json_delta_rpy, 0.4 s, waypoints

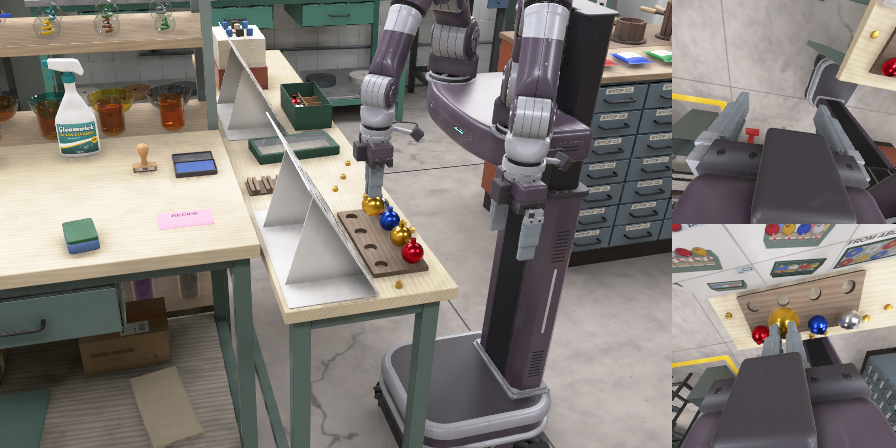R 374 141 159, 0 0 -100, 0 -100 0, 11. L 239 500 225, 0 0 -100, 0 -100 0, 94. Base. Camera 834 1432 841, -24 -84 -49, -96 27 2

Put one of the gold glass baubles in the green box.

{"right": {"rotation": {"roll": -0.4, "pitch": 0.2, "yaw": 0.1}, "grip": 0.10}, "left": {"position": {"x": 0.0, "y": -0.8, "z": 0.4}, "rotation": {"roll": 0.1, "pitch": -0.1, "yaw": 0.0}}, "base": {"forward": 1.1, "left": -53.9, "turn_left": 0.0}}
